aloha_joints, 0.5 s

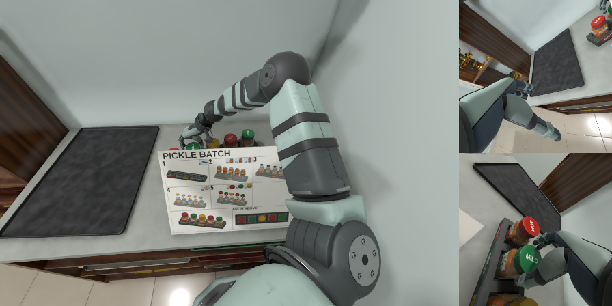R joints 128 25 5 86 -15 -21 -55, 591 -241 119, 0 1 -100, 74 67 0, 67, tips 12 -1 104, 20 79 105, 5 79 105, -8 33 55. L joints 170 54 55 138 73 -17 -11, 379 228 321, 0 0 -100, -100 0 0, 81, tips 13 10 103, 18 -89 104, 3 -89 105, -11 -90 102. Torso joints 711. Base. Head -39 49. Camera 115 -49 642, 51 -41 -75, -63 -78 0
[2.963, 0.939, 0.965, 2.406, 1.276, -0.295, -0.191, 1.00, 0.013, 0.010, 0.103, 0.018, -0.089, 0.104, 0.003, -0.089, 0.105, -0.011, -0.090, 0.102, 2.226, 0.431, 0.085, 1.503, -0.257, -0.358, -0.955, 0.83, 0.012, -0.001, 0.104, 0.020, 0.079, 0.105, 0.005, 0.079, 0.105, -0.008, 0.033, 0.055, 0.711, 0.000, 0.000, 0.000, -0.676, 0.849]

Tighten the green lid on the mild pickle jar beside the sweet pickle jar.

[2.966, 0.941, 0.966, 2.409, 1.277, -0.297, -0.190, 1.00, 0.013, 0.010, 0.103, 0.018, -0.089, 0.104, 0.003, -0.089, 0.105, -0.011, -0.090, 0.102, 2.047, 0.451, 0.123, 1.159, -0.519, -0.822, -1.228, 0.82, 0.012, 0.000, 0.104, 0.020, 0.079, 0.105, 0.005, 0.079, 0.105, -0.008, 0.033, 0.054, 0.711, 0.000, 0.000, 0.000, -0.674, 0.849]
